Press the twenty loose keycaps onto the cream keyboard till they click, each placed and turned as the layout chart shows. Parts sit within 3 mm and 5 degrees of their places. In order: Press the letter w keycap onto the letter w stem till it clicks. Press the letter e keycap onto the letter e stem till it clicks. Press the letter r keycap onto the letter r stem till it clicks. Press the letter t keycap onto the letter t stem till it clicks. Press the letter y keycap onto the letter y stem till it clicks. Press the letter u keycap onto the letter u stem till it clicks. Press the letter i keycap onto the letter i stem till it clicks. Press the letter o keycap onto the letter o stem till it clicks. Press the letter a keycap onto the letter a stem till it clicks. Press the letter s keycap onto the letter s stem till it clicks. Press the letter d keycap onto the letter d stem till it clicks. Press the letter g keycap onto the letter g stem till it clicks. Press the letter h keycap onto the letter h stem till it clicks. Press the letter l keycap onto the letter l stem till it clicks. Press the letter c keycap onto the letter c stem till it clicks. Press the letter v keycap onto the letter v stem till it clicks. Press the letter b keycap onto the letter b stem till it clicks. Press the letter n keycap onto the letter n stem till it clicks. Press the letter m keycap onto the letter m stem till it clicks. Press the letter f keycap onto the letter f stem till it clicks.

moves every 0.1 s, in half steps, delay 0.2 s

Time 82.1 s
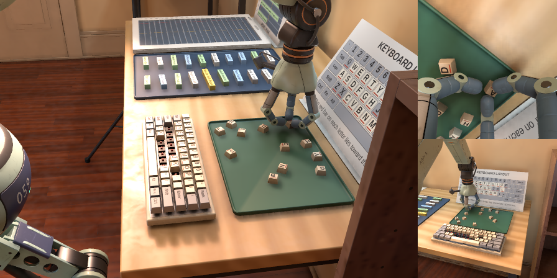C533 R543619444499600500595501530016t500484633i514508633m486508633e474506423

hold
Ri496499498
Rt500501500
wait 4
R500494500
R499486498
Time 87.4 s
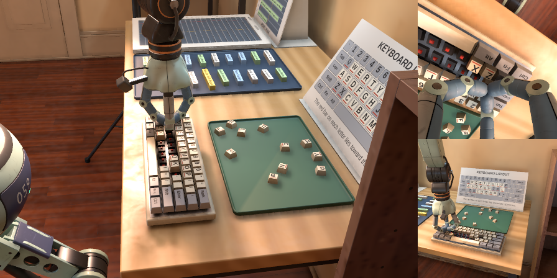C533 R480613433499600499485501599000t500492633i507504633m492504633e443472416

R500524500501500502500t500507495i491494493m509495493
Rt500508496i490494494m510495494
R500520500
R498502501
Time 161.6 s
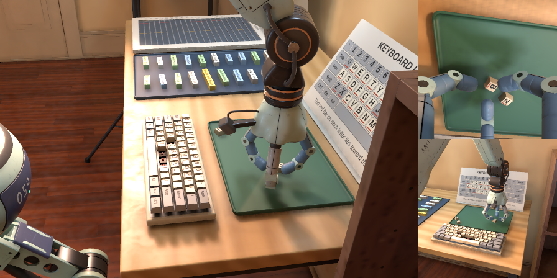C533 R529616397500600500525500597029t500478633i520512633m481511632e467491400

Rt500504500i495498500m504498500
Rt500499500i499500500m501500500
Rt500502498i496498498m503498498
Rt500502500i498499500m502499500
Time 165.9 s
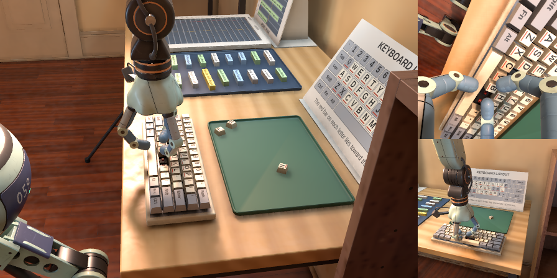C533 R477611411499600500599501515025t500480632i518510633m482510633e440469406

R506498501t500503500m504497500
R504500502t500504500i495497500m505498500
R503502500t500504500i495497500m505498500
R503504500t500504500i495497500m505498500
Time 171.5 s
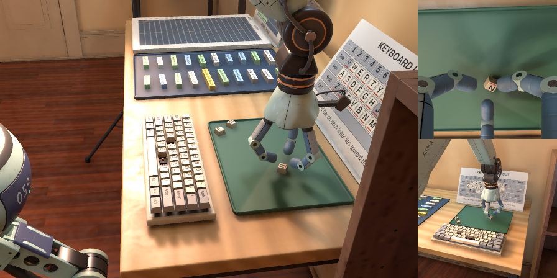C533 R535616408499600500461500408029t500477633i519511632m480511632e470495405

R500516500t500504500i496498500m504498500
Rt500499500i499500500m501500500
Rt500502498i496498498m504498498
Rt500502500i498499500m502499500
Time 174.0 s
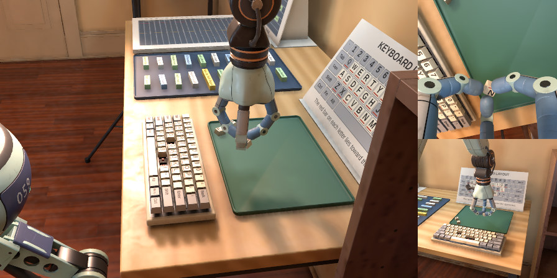C533 R514604407500600500583500445015t500486631i514506632m486507632e454478405

R445500498501396502500
R446500497501396502500
R446500497498394501500
R443500496498394501500
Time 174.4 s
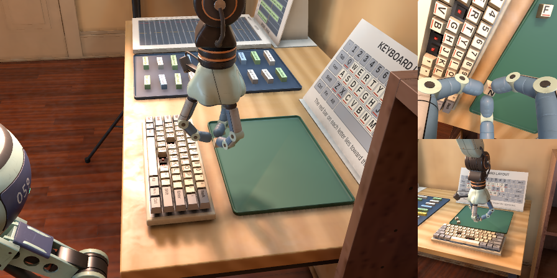C533 R502604406500600500598500520015t500486631i514506632m486507632e447473404

R443500496500394500500
R446502497500398500500
R449506497498404501500
R460514498498422501500
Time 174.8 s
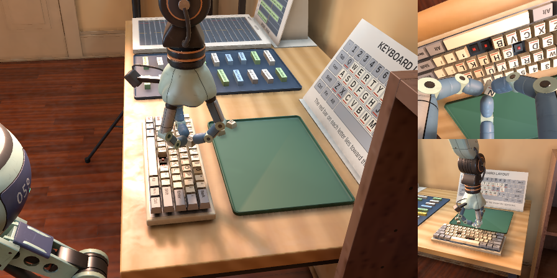C533 R490604405500600500555500584015t500486631i514506632m486507632e440469404

R470522498500440500500
R482526499501464502500
R492526499500486503500
R497524500498496501500
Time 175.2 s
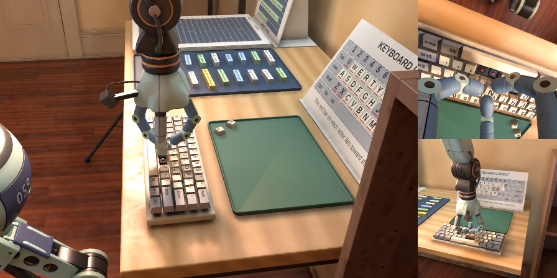C533 R481607405500600500498500600015t500486631i514506632m486507632e438468404

R500520500
hold
hold
R500500500
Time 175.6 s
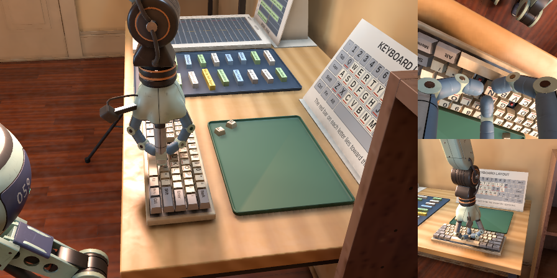C533 R480612405499600500491500600015t500486631i514506632m486507632e442470404

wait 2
Rt500498501i498501499m502500499
R501500502t500495502i502503500m498502500
Rt500494501i504504500m496503500
Rt500495501i504504500m496503500
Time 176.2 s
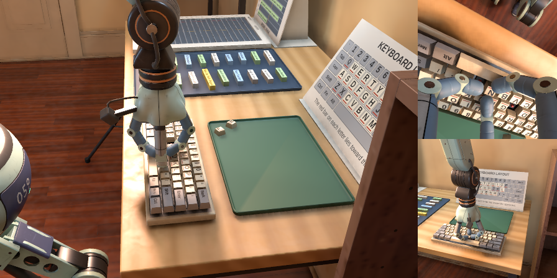C533 R480612405499600500491500600015t500485631i514506632m486507632e443471404

R500496500
R500492500
Ri501500500
R500498500
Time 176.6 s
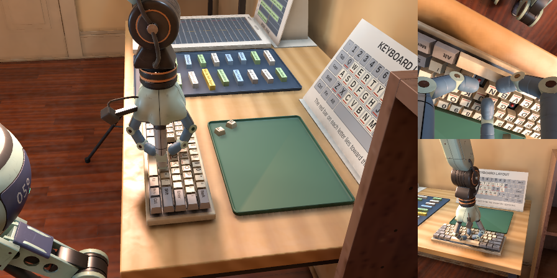C533 R480612405499600500491500600025t500479633i518511632m482510632e442470404

hold
hold
R500500503t500505500i496498500m504498500
R498500504
R499500506t500505500i496498500m504498500
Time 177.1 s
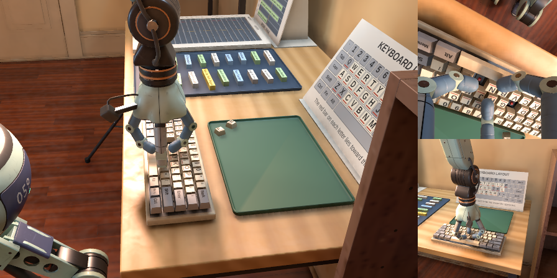C533 R480611405499600500491500600027t500479633i519511632m482511632e442470404

R499500506t500504500i496498500m504497500
R499500506t500504500i496498500m504497500
Rt500504500i496498500m504497500
Rt500504500i496497500m504498500
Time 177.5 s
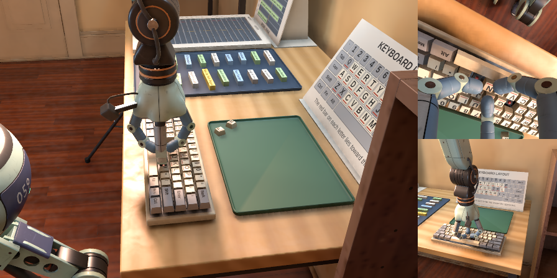C533 R479611406499600500491500600015t500485633i514508632m487508632e442470405

R500504500t500505500i496497500m504498500
R500508500t500505500i496497500m504498500
R500510500t500505500i496498500m504498500
R500512500t500504500i496498500m504498500
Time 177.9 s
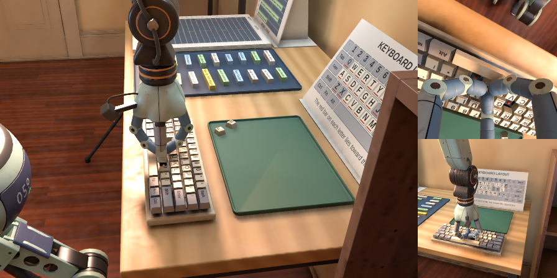C533 R479612406499600500491500600004t500491633i509505633m491505633e442470405

R500514500t500501499i498499499m502499499
R500520500t500504497i495497496m505497496
R500526500t500506496i492495494m508495494
Rt500507496i491495494m509494494
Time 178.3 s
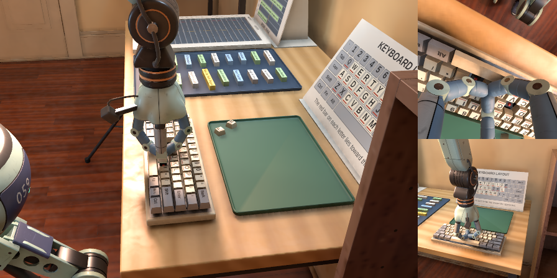C533 R480613406499600500491500600000t500493633i507504633m493505633e443471405

R498518501t500506498
R498502501i492495496
R498486501
R498484501t500506497
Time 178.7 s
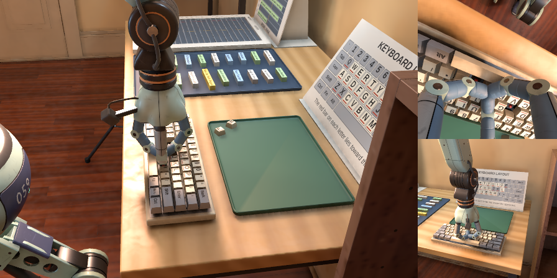C533 R480613406499600500491500600000t500494630i506503630m494504630e444471405

Rm508495494
hold
hold
hold
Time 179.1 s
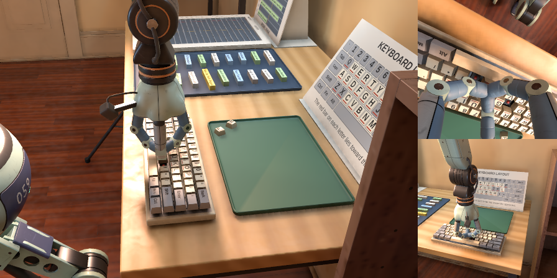C533 R479611406499600500491500600000t500494632i506503631m494504632e441470405

R507480509500494500500
R519464521500488500500t500503497i495497496m505497496
R542466546500474500500t500493500i504503499m496502499
R565478569500460500500t500484502i512508501m488507501
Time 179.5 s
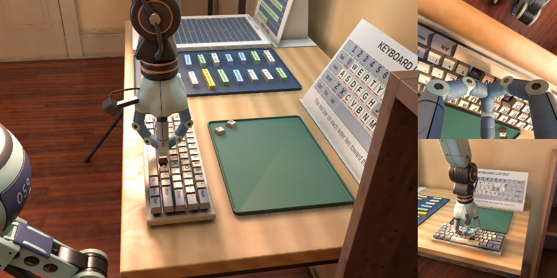C533 R480610407499600500490500599000t500494632i506503631m494504632e440469405

R577490582500452500500t500484501i513509502m486508501
R580498585502450499500i510506502
R578506586502450499500m495503501
R577514584502450499500t500500499
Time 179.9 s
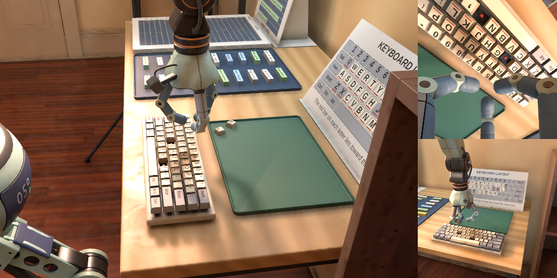C533 R493605420499600499464500593020t500480633i515509632m485509632e443471409

R572528578500454500500t500501500
R559538565500462500500
R537542540502478499500
R513538513
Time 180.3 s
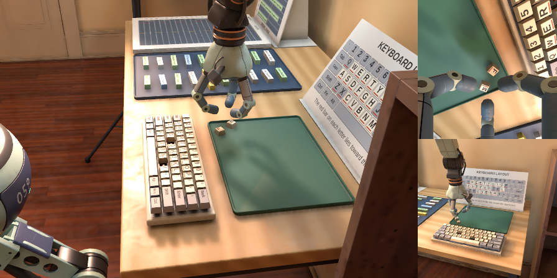C533 R511609440499600499430500572030t500477632i520512633m480512633e454480418

R501522502
R499508498502500499500
hold
hold
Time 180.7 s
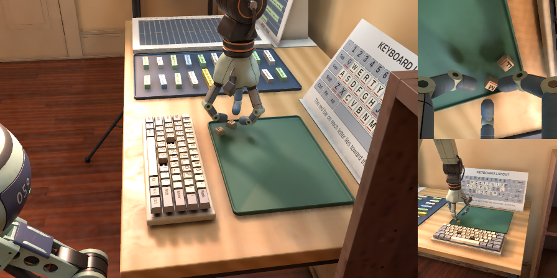C533 R514615443499600500426500567030t500477633i520512633m480512633e460487422

R500510500t500505500i496497500m504497500
R500520500
R502516499i496497500m505497500
Rt500504500i495497500m505497500
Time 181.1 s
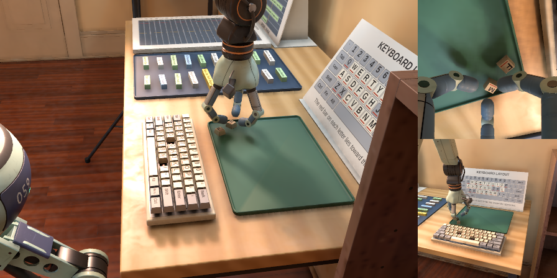C533 R514616443499600500426500567028t500478633i519511633m481511633e461487422

R500500500
Rt500500499i499499499m502499499
Rt500501498i496498497m504498497
hold
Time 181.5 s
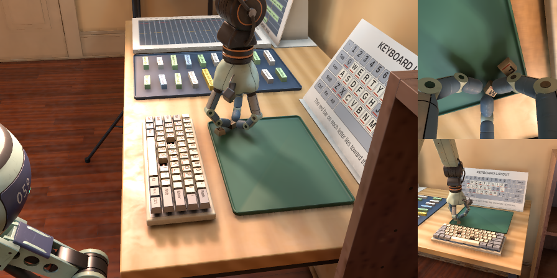C533 R514618443499600500426500567016t500484633i514508633m486507633e462489422

Rt500502499i495498497m505498497
Ri495499498
hold
hold
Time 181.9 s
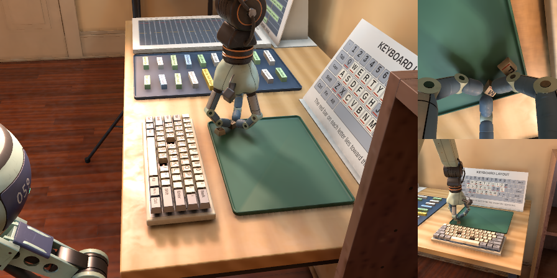C533 R514618443499600500426500567015t500485631i514506632m486506632e462489422

hold
hold
R500494500
R499486498
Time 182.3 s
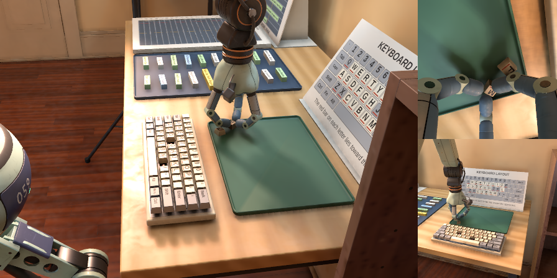C533 R514618443499600500426500567014t500486631i515507633m486506632e462489422

R493468491500504500500
R483452478500510500500
R462448449501522502500
R441456422501534502500
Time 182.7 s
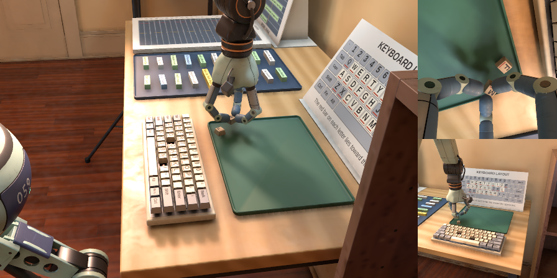C533 R513613442500600500427500569014t500486631i515507633m486506632e460486421

R430470408500540500500
R427482405498540501500
R427494405498542501500
R428504406498542501500
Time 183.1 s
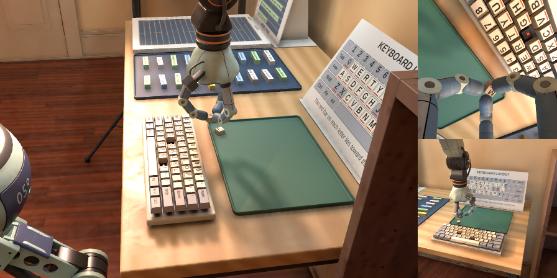C533 R500605425500600501446499584014t500486631i515507633m486506632e448475412

R431516409498540501500
R438524419498534501500
R461526447498522501500
R483526475498510501500
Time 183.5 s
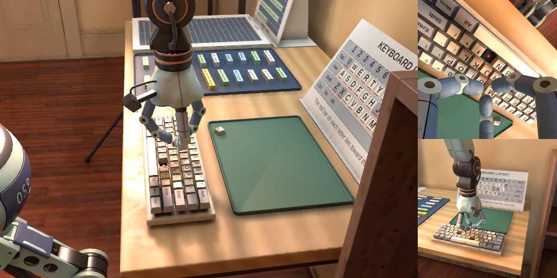C533 R486606407500600501471499596014t500486631i515507633m486506632e440469405

R495522494
R499518498
R500510500
R500504500
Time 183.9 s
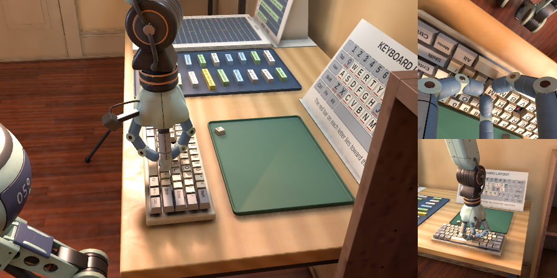C533 R481611400499600500481500598014t500486631i515507633m486506632e442470402

hold
hold
hold
R501500502t500501500i498499499
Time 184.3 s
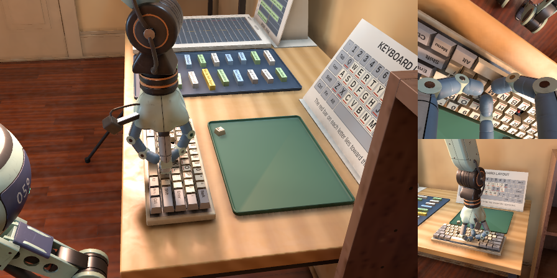C533 R481612400499600500481500598011t500486631i512506632m489506631e443471402

Rt500499501i501500500m499501501
Rt500495501i506503501m494504502
Rt500493501i508505502m491505502
R500496500t500494501i507504502
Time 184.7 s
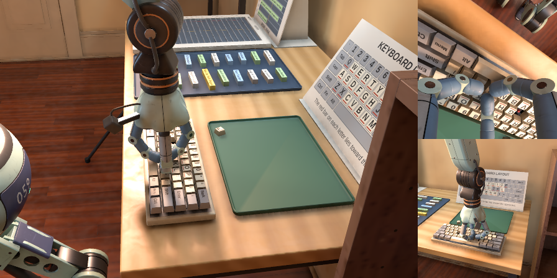C533 R481612400499600500481500598008t500486631i510506631m491505630e443471402

R500492500
hold
hold
hold
